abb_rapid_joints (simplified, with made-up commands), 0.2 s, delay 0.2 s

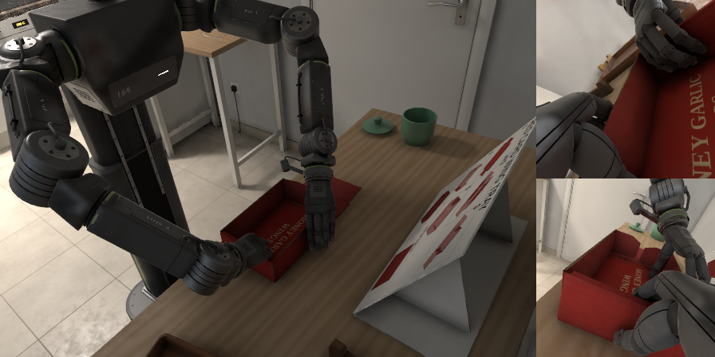R joints 79 29 -124 60 -13 57 92, 499 -116 27, -34 20 -92, 13 98 17, 12, tips 8 33 104, 17 52 104, 4 64 105, -10 57 102, -21 71 90. L joints 81 24 -123 76 35 1 54, 578 24 25, 16 -23 -96, -55 79 -27, 81, tips 17 13 102, 18 -90 104, 3 -90 105, -11 -90 102, -23 -87 86. Torso joints 798. Base. Camera 956 -491 682, -55 57 -61, 77 63 -10
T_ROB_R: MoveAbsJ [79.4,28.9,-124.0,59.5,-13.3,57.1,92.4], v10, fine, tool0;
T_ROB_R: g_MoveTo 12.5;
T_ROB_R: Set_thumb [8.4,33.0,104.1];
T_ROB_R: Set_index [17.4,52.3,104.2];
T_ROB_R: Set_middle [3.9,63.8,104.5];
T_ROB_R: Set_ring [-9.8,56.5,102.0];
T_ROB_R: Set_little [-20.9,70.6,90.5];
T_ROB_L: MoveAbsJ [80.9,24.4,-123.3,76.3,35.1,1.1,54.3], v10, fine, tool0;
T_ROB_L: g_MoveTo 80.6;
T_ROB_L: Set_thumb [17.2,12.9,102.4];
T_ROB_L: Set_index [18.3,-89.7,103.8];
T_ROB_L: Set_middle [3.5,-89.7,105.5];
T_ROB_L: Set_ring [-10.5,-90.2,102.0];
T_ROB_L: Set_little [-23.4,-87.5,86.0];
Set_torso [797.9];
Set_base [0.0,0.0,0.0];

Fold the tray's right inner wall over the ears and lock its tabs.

T_ROB_R: MoveAbsJ [81.5,31.1,-125.8,65.4,-14.6,50.0,95.3], v150, fine, tool0;
T_ROB_R: g_MoveTo 21.9;
T_ROB_R: Set_thumb [12.4,23.0,104.1];
T_ROB_R: Set_index [17.4,60.3,105.2];
T_ROB_R: Set_middle [3.9,64.0,104.6];
T_ROB_R: Set_ring [-10.8,61.5,102.0];
T_ROB_R: Set_little [-22.8,66.6,91.5];
T_ROB_L: MoveAbsJ [79.2,24.7,-121.8,75.2,34.4,1.8,53.5], v40, fine, tool0;
T_ROB_L: Set_thumb [16.0,12.9,102.2];
T_ROB_L: Set_index [18.2,-90.0,104.6];
T_ROB_L: Set_middle [3.5,-89.9,105.4];
T_ROB_L: Set_ring [-10.4,-89.6,101.7];
T_ROB_L: Set_little [-23.4,-88.1,86.0];
Set_torso [796.2];
Set_base [0.1,-0.1,0.0];
